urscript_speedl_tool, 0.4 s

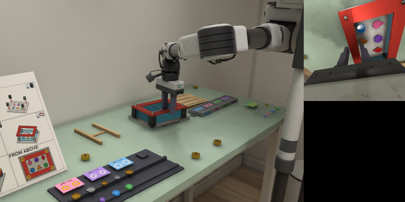R 77 439 1218, 0 100 0, -62 0 79, 33. Base. Camera 499, 1 32 95, 100 -3 0

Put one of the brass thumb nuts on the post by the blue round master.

speedl(in_tool([0.000, 0.000, -0.011, 0.00, 0.00, 0.00]), a=5)
rq_move(161)
set_base([0.000, 0.000, 0.000])
